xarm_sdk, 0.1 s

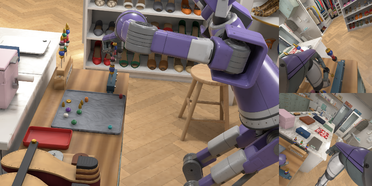R 517 -324 421, 0 0 -100, 100 0 0, 96, tips 15 -12 123, 21 106 124, 4 106 125, -13 107 122. L 509 -135 117, 2 -2 -100, -73 69 -3, 8, tips 17 -30 107, 18 -62 108, 6 -45 64, -10 -42 58. Base. Camera 343 1640 879, 2 -89 -46, -99 -7 9
right.set_servo_cartesian([516.5, -323.6, 420.8, 179.9, 0.0, 90.0])
right.set_gripper_position(850)
right.move_thumb(14.9, -12.0, 123.1)
right.move_index(21.1, 105.6, 124.2)
right.move_middle(3.9, 106.3, 125.3)
right.move_ring(-12.5, 106.7, 121.6)
left.set_servo_cartesian([509.1, -135.1, 117.1, -178.3, -0.1, -133.4])
left.set_gripper_position(70)
left.move_thumb(17.0, -30.3, 106.9)
left.move_index(17.8, -61.7, 108.2)
left.move_middle(6.5, -44.5, 64.5)
left.move_ring(-9.9, -42.0, 57.6)
base.move(0.0, 0.0, 0.0)

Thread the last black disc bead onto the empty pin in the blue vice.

right.set_servo_cartesian([516.7, -323.6, 420.6, 179.9, 0.0, 90.0])
left.set_servo_cartesian([508.7, -134.8, 111.2, -178.4, -0.1, -133.3])
left.set_gripper_position(0)
left.move_thumb(16.2, -32.3, 105.3)
left.move_index(18.6, -56.9, 106.1)
left.move_middle(6.5, -44.6, 64.5)
left.move_ring(-9.9, -41.7, 57.9)
base.move(0.0, 0.2, 0.0)
